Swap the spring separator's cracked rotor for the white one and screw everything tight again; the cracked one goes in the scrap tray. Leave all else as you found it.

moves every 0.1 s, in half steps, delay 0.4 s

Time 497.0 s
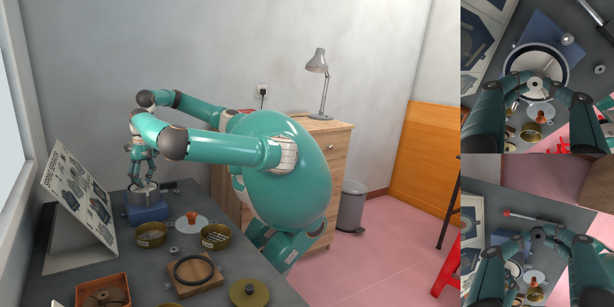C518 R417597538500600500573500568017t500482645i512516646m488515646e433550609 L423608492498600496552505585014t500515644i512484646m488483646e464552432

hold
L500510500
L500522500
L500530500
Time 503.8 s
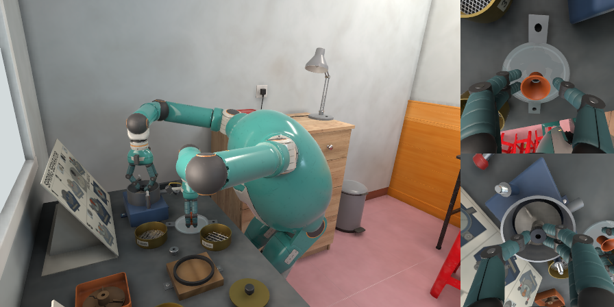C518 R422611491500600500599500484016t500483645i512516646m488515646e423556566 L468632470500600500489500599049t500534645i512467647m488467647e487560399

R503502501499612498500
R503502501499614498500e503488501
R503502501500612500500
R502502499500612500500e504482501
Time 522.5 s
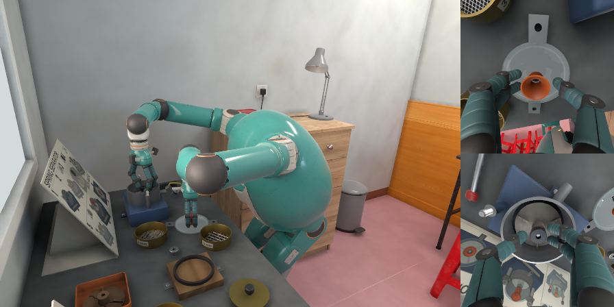C518 R422612491500600500592500462031t500475645i512524647m488523647e423556566 L468632470500600500489500599049t500534645i512467646m488467647e487560399

R501500497498388501500
R499502498498394501500
R500500500500432500500
Re501496502
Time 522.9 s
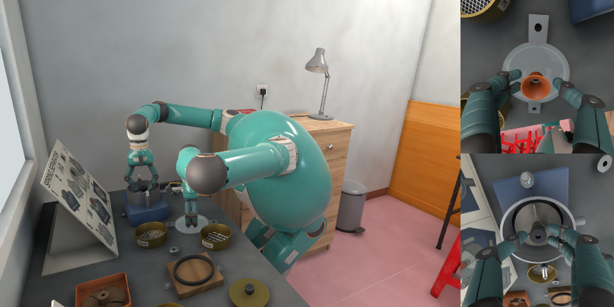C518 R422612491501600501590499543031t500475645i512524647m488523647e423558565 L468632470500600500489500599049t500534645i512467646m488467647e487560399

R500500500500496500500
hold
hold
Rt500504500i500496500m500495500
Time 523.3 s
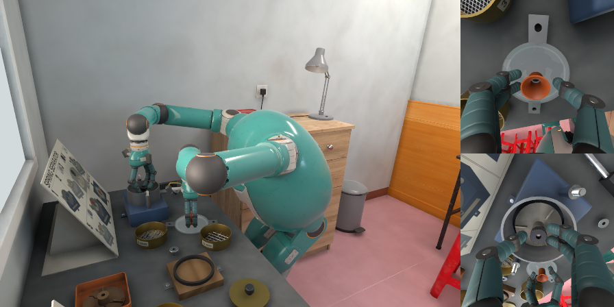C518 R422612490500600500542500591031t500475645i512524647m488523647e423560565 L468632470500600500489500599049t500534645i512467646m488467647e487560399

Rt500505500i500495500m500494500
Rt500505500i500495500m500494500
Rt500501500i500499500m500498500
Rt500509497i500493498m500492497
Rt500516494i500488496m500487495
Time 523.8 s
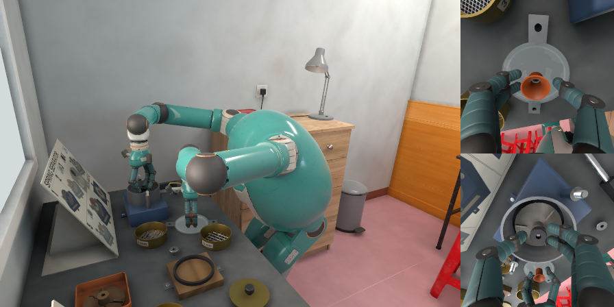C518 R422612490500600500540500592030t500476645i512523647m488523647e423559565 L468632470500600500489500599049t500534645i512467646m488467647e487560399

Rt500510496i500492497m500491497
R500498500t500511496i500492497m500491497
R500498500500508500500t500512495i500491497m500489496
R500498500500548500500t500513495i500490497
R498498501500588500500t500514494i500489496m500487495
R499498503500608500500e501486504
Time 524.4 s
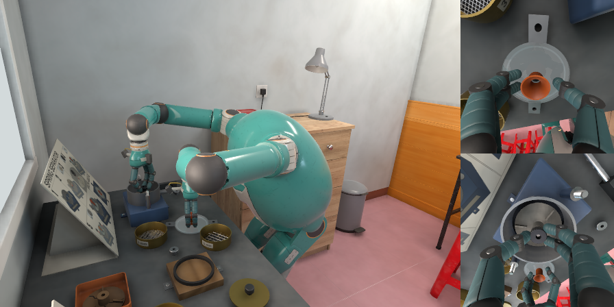C518 R422612490500600500540500592018t500482645i512518646m488517646e423559565 L468632470500600500489500599049t500534645i512467646m488467647e487560399

R499498503500612500500i500489496
R501498502500612500500t500515494m500487496
R501498502500612500500t500516493i500488495m500486495e502488499
R501498502502614499500
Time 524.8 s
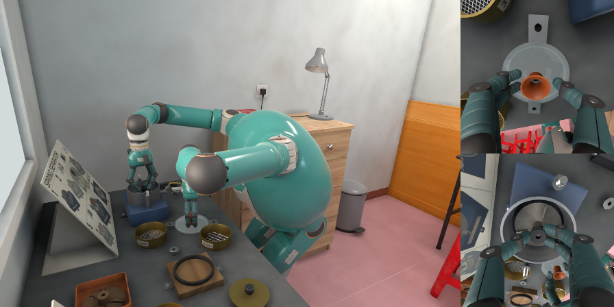C518 R422612491500600500575500566018t500482645i512517646m488517646e423559565 L468632470500600500489500599049t500534645i512467646m488467647e487560399

R501500502502614499500t500517493
R501498502500612500500i500488496e501488504
R501498502500612500500
R501498502500614500500e501486502
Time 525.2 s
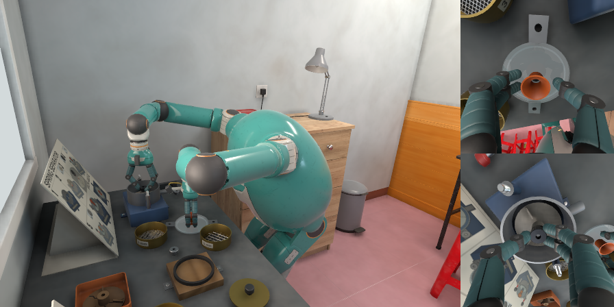C518 R422612491500600500599500489018t500482645i512517646m488517646e423557566 L468632470500600500489500599049t500534645i512467646m488467647e487560399

R503498501500614500500
R503500501500612500500e504484499
R502500499500612500500
R502498499500614500500
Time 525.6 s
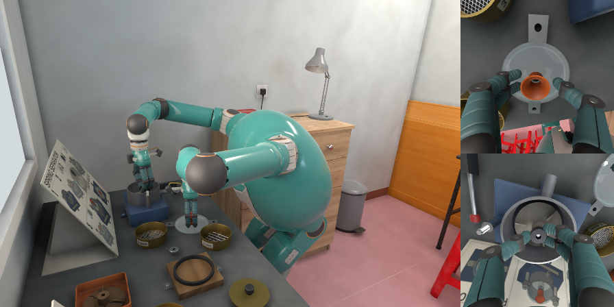C518 R422612491500600500559500419017t500482645i512517646m488517646e424555566 L468632470500600500489500599049t500534645i512467646m488467647e487560399

R502498499500614500500e504482501
R502500499500612500500
R500500500500612500500t500516494
R500498500500614500500e504484501
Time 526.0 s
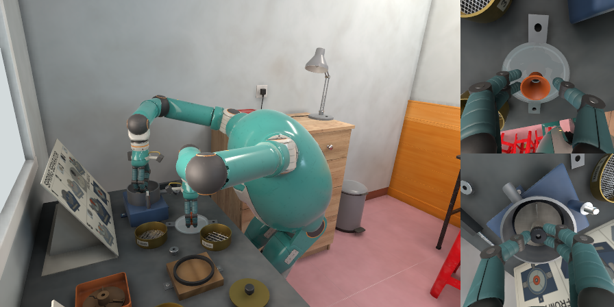C518 R422612491500600500480500402017t500482645i512517646m488517646e424552566 L468632470500600500489500599049t500534645i512467646m488467647e487560399

R500498500500614500500
R499500498500614500500
R499500498500612500500t500514494i500489496m500488496e506482498
R500500500500612500500
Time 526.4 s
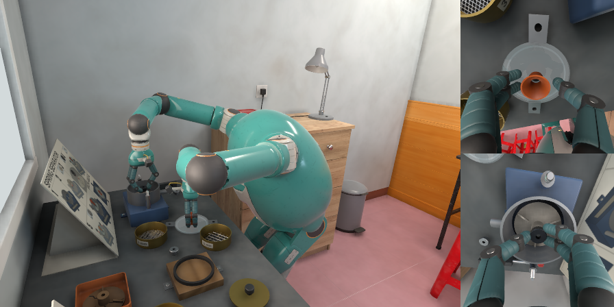C518 R422612491500600500414500449017t500482645i512517646m488516646e425549566 L468632470500600500489500599049t500534645i512467646m488467647e487560399

R500500500500614500500t500513494i500490496m500489496
R498500501500614500500t500513495i500491497e507480495
R498500501500606500500
R500500500500566500500t500515494i500490496
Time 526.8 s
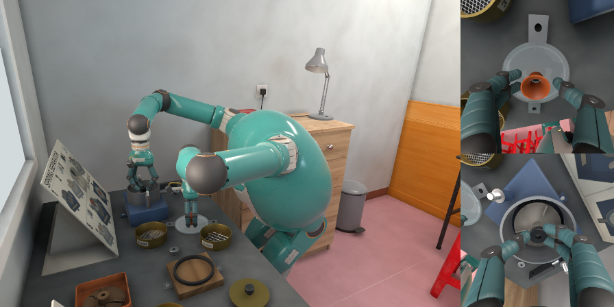C518 R422612491499600500404500529017t500482645i512517646m488516646e426546565 L468632470500600500489500599049t500534645i512467646m488467647e487560399

R500500500500524500500i500489496m500488496
R500500500500504500500
hold
Rt500512496i500492498m500491497
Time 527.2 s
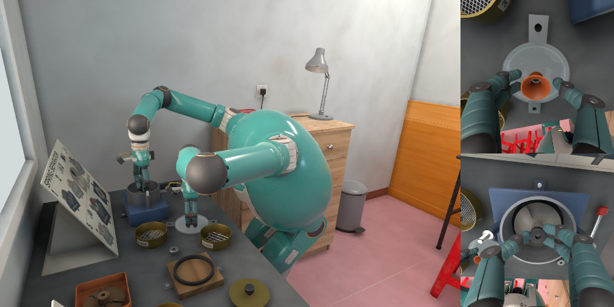C518 R422612490499600500452500588018t500482645i512517646m488516646e427542564 L468632470500600500489500599049t500534645i512467646m488467647e487560399

Rt500504499i500497499m500497499
Rt500499500i500501500m500501500
Rt500498500i500502500m500502500
R500500500500494500500t500497500i500503500m500503500
R500500500500454500500t500496500i500504500m500504500
R501500502500412500500e495514504
R501500502500392500500t500498500
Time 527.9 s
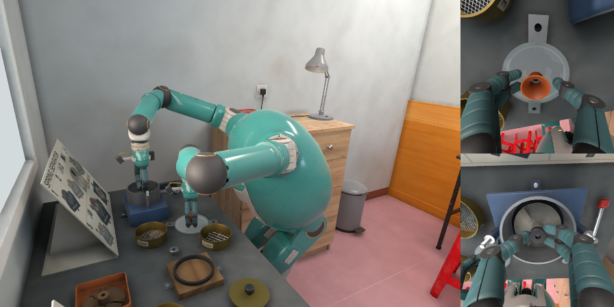C518 R422612490499600500456500590020t500480645i512518646m488518647e427542564 L468632470500600500489500599049t500534645i512467646m488467647e487560399

R501498502500388500500i500502500m500503500e495514504
R501500502500386500500t500499500m500502500
R501500502500386500500
R500500500500388500500e496512501
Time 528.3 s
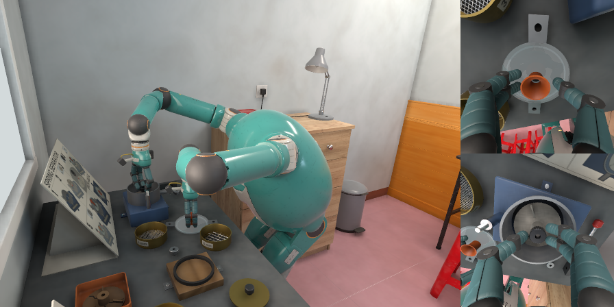C518 R422612491499600500423500564028t500476645i512522646m488521647e427543565 L468632470500600500489500599049t500534645i512467646m488467647e487560399

R498500501500388500500
R498500501500388500500
R501502502500388500500
R500500500500386500500e498508501
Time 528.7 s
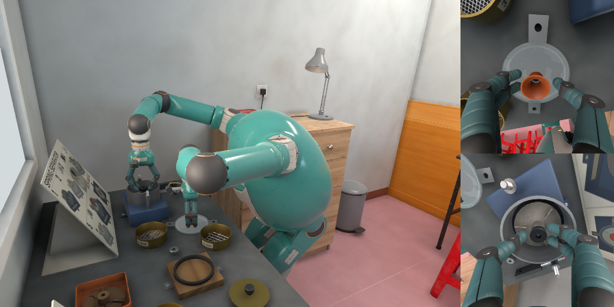C518 R422612491500600500401500485031t500475645i512523646m488523647e425547566 L468632470500600500489500599049t500534645i512467646m488467647e487560399

R498500501500386500500
R497500499500388500500
R498500501500388500500
R500500500500388500500e498512501
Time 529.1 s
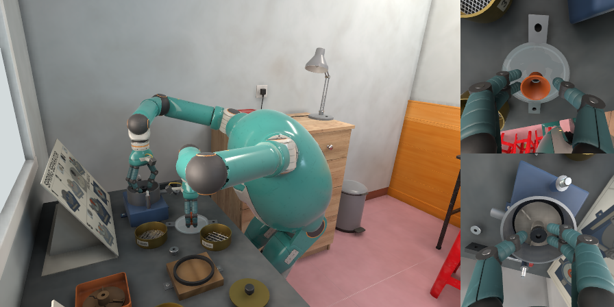C518 R422612491500600499444500417031t500475645i512523646m488523647e424550566 L468632470500600500489500599049t500534645i512467646m488467647e487560399

R499500498500386500500
R499500498500386500500e499508496
R497500499500388500500
R497500499500388500500
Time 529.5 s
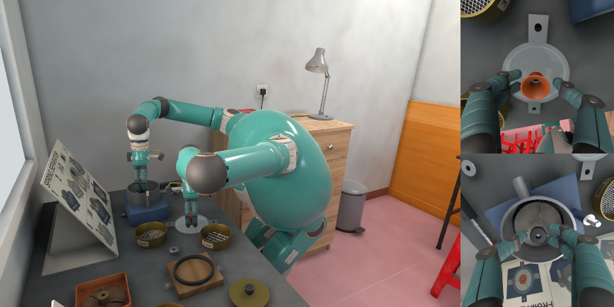C518 R422612491501600500523500403031t500475645i512523646m488523647e424553566 L468632470500600500489500599049t500534645i512467646m488467647e487560399

R499500498500386500500e499510496
R501500497498386501500
R502500499498388501500
R500502500500388500500e499506498
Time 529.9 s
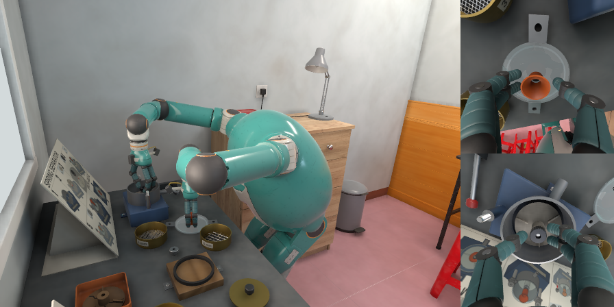C518 R422612491501600500588500452031t500475645i512523646m488523647e423555566 L468632470500600500489500599049t500534645i512467646m488467647e487560399

R499500498501388502500
R501500497501386502500
R502500499500394500500
R500500500500434500500
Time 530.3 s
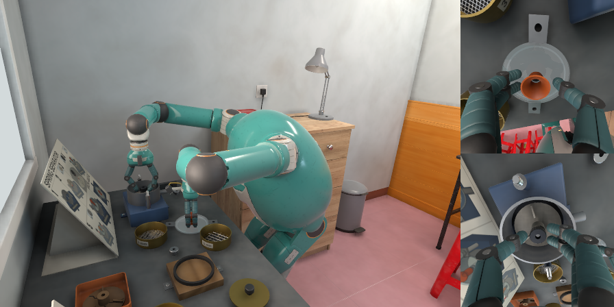C518 R422612491501600500595499533031t500475645i512523646m488523647e423558566 L468632470500600500489500599049t500534645i512467646m488467647e487560399

R500500500500476500500
hold
hold
Rt500504500i500496500m500496500
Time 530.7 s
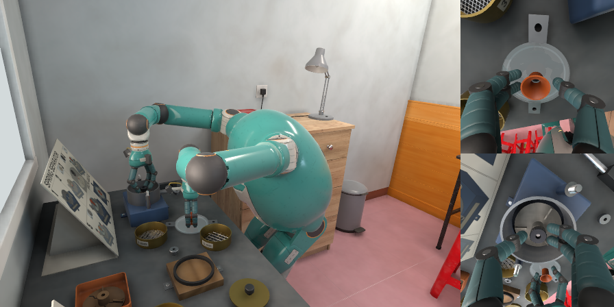C518 R422612491500600500545500589031t500475645i512523646m488523647e423560565 L468632470500600500489500599049t500534645i512467646m488467647e487560399

Rt500508500i500493500m500493500
Rt500511497i500492498m500491498
Rt500502500i500498500m500497500
Rt500507498i500495499m500495499
R500498500500506500500t500523489i500482493m500482493e501492502
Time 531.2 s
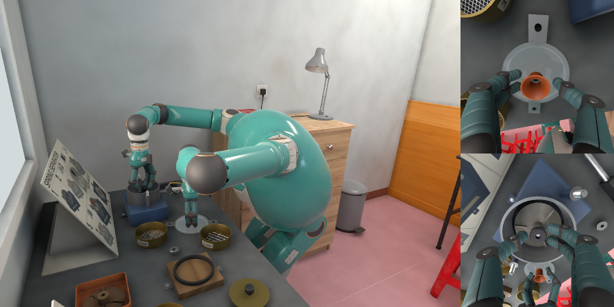C518 R422612491500600501541500591028t500477645i512522646m488522647e423560565 L468632470500600500489500599049t500534645i512467646m488467647e487560399

R500500500500544500500t500537477i500471486m500470485e501492502
R498500501500586500500t500540473i500468483m500467482
R501498502500606500500e501490504
R501498502500610500500t500537476i500471485m500469484
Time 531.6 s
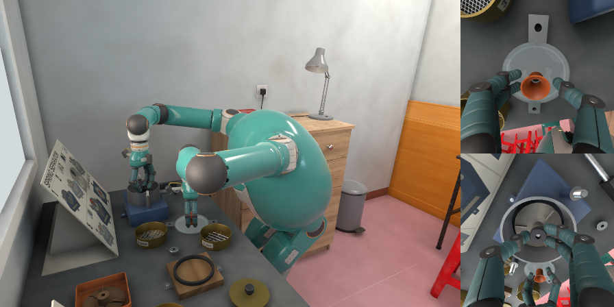C518 R422612490500600500541500591020t500481645i512518646m488518647e423560565 L468632470500600500489500599049t500534645i512467646m488467647e487560399

R501498502500610500500t500532481i500475488m500473487
R501498502498610501500t500534480i500474488m500471486e501486504
R502498499500610500500t500529484i500478490m500475489
R502498499500610500500t500528485i500479491m500476489
